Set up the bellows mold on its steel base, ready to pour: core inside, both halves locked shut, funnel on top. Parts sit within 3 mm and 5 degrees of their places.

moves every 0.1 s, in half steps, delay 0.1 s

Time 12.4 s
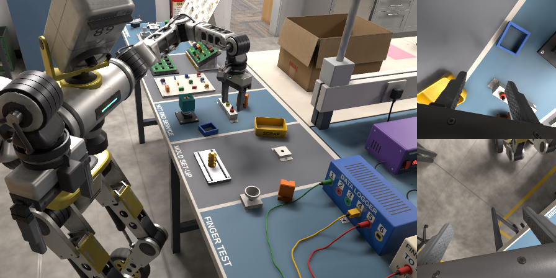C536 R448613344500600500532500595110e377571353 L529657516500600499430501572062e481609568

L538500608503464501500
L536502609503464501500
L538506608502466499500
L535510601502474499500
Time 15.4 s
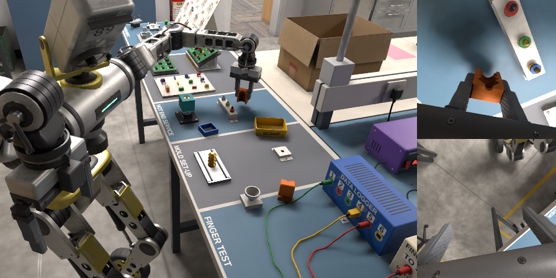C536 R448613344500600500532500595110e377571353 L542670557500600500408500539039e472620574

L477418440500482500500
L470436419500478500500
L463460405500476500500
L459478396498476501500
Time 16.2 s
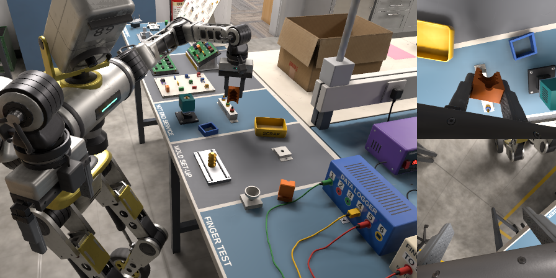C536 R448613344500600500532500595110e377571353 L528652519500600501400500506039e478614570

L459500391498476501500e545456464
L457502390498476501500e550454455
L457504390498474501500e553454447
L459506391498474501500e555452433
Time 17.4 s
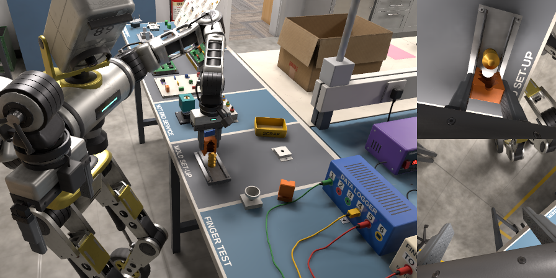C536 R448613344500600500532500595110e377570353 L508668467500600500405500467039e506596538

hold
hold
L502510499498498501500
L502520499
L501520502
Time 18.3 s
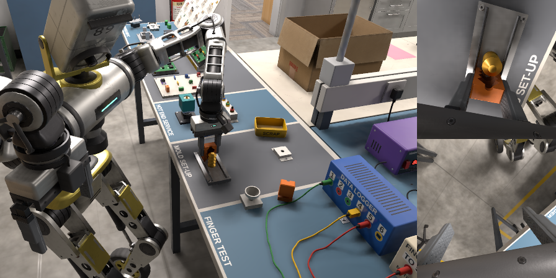C536 R448613344500600500532500595110e377570353 L508673467500600499406500467039e508599537

L504500485
L506500484
L505500487
L503500492
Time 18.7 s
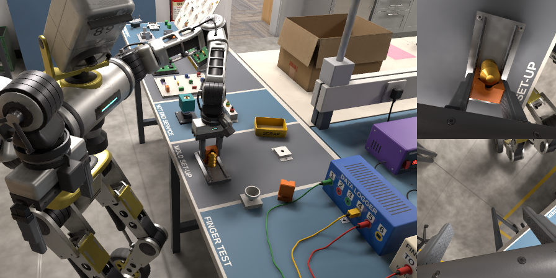C536 R448613344500600500532500595110e377570353 L509674464500600499406500467039e509599534

hold
hold
hold
L500500500500500500523
hold
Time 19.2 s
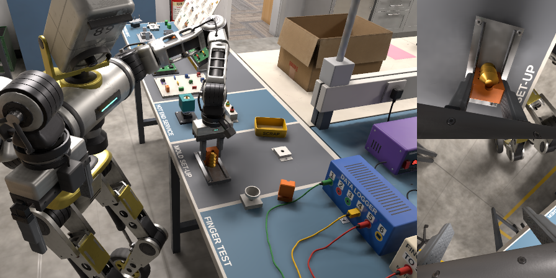C536 R448613344500600500532500595110e377570353 L510674463500600499406500467039e510599533

hold
hold
L500490500
L500470500
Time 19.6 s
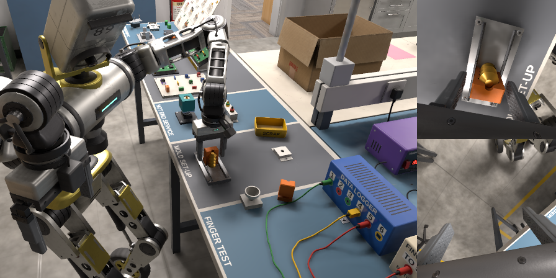C536 R448613344500600500532500595110e377570353 L510674463500600499406500467062e510599533

L509450496e490476502
L521438488500504500500e491470495
L542440472500512500500e499476478
L566454457500520500500e511488457
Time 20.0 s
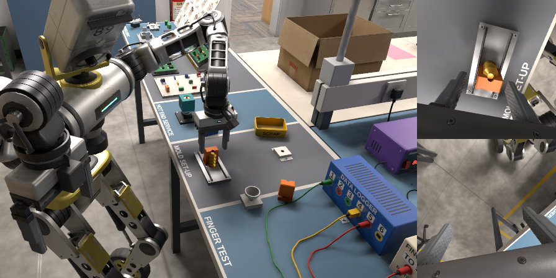C536 R448613344500600500532500595110e377570353 L512664462500600499405500468062e508594533

L583472447500528500500e520500443
L591486443500530500500e522506433
L593494443500530500500
L594498442501530497500
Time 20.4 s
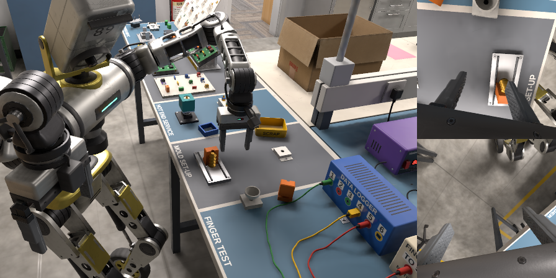C536 R448613344500600500532500595110e377570353 L529657451499600499401499486062e512593521

L594502442501530497500
L594504442499530498500
L590508446499528498500
L579512451501522497500
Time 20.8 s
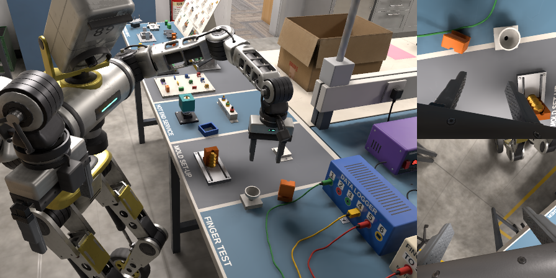C536 R448613344500600500532500595110e377571353 L549657438499600499400499508062e515599503

L561516461501516497500
L539522476
L522524490499502498500
L510514498
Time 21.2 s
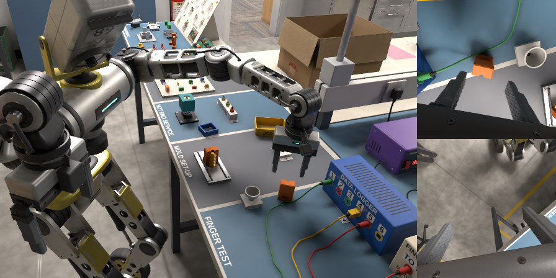C536 R448613344500600500532500595110e377571353 L562660430499600500402499521062e514606484

hold
hold
L500522500502502499500
L499544498
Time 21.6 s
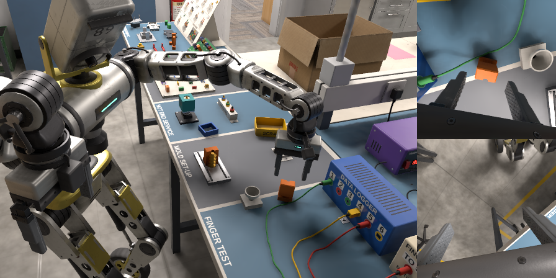C536 R448613344500600500532500595110e377571353 L563662430500600499402500521062e514607483

L499558498
L500558500
L500548500
L500532500
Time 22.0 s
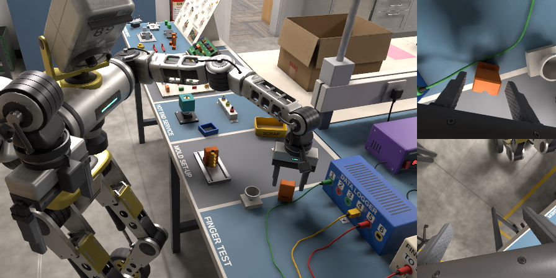C536 R448613344500600500532500595110e377571353 L563673430500600500402500522062e515612483

L500516500
hold
hold
hold
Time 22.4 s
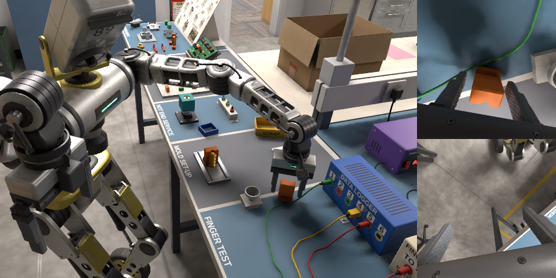C536 R448613344500600500532500595110e377571353 L563677430500600500402500522062e515615483

L500498500500500500469
hold
hold
hold
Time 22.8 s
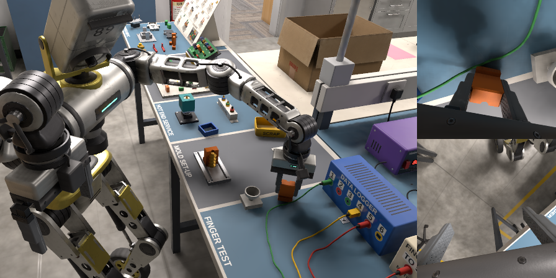C536 R448613344500600500532500595110e377571353 L563677430500600500402500522039e515615483

L497486499
L496464500500498500491
L484438507500492500500
L461420520500482500500
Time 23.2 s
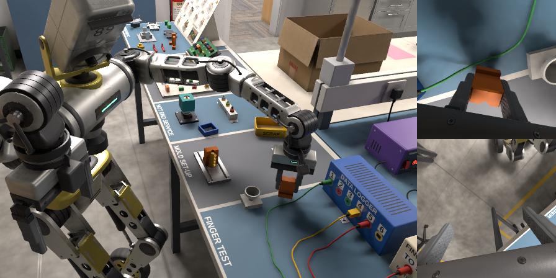C536 R448613344500600500532500595110e377571353 L562672430500600500402500520039e515613484

L437424531500474500500e502428576
L416446538500472500500e497436585
L403470544501470502500
L395486550501468502500
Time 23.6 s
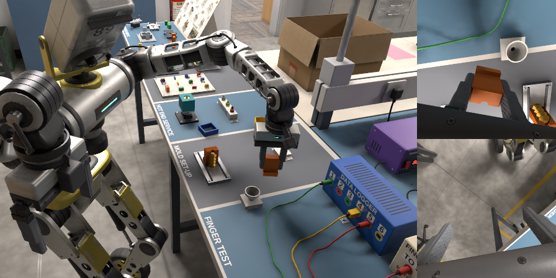C536 R448613344500600500532500595110e377570353 L547658436501600500400501502039e515599499

L390498552501466502500
L387508551501466502500
L394520548501468502500
L413534540501476502500e489492543
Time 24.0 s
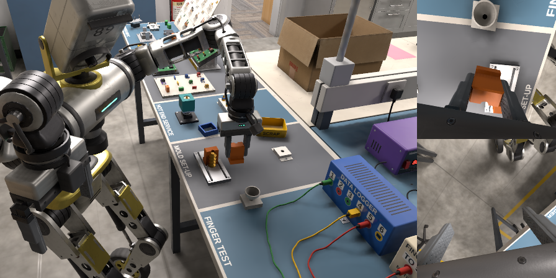C536 R448613344500600500532500595110e377571353 L524658447501600500403501477039e512593516

L438544528501484502500e496500524
L469550514e503512507
L491544504
L500524500
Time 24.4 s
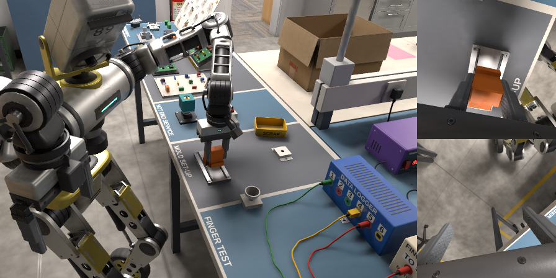C536 R448613344500600500532500595110e377570353 L513667452501600501405501468039e511593522

hold
hold
L500508500498500501500
L500518500496498502500
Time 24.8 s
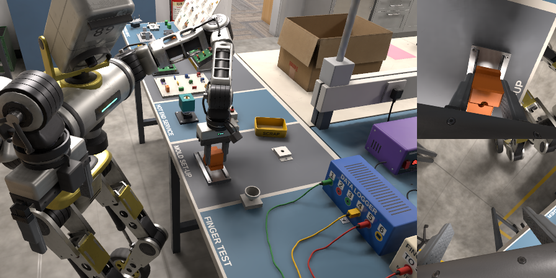C536 R448613344500600500532500595110e377571353 L513669452500600500405501468039e512595521

L500520500
L500516500
L498512505
L496508511
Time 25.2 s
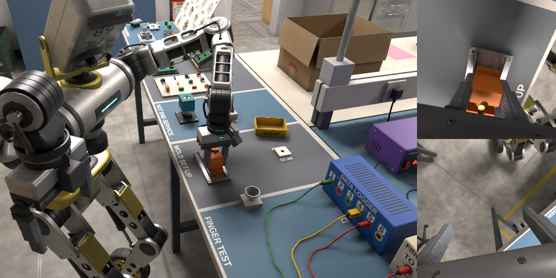C536 R448613344500600500532500595110e377571353 L513673452500600499406499467039e513597522

L495504513
L495500513
L496500515
L495500513
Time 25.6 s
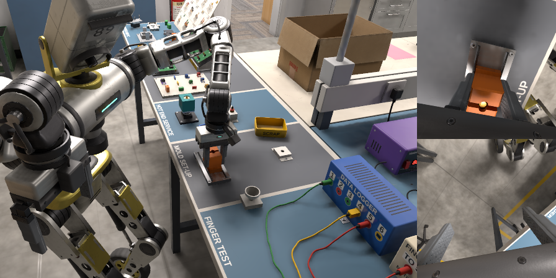C536 R448613344500600500532500595110e377571353 L512674455500600499406500467039e512597524

L497500508
hold
hold
L500500500500500500538
hold
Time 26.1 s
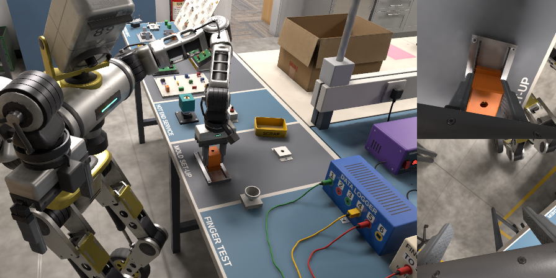C536 R448613344500600500532500595110e377571353 L512674457500600499406499467039e512597526

hold
hold
L500496500
L500478500
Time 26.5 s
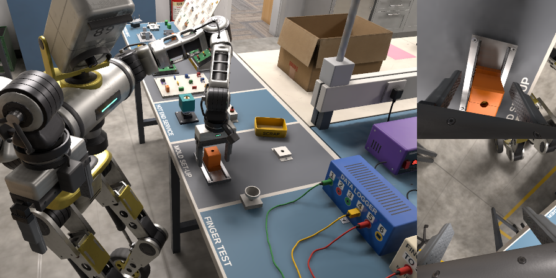C536 R448613344500600500532500595110e377571353 L512674457500600499406499467077e512597526

L500456504
L498440521
L497436541500498500500
L496448572500494500500e460486575
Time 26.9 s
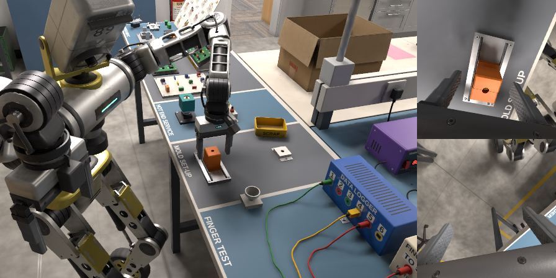C536 R448613344500600500532500595110e377571353 L511666458500600499406500467077e509594530

L495466599502492499500
L493482611502490499500
L493494615501490502500
L491504616501490502500
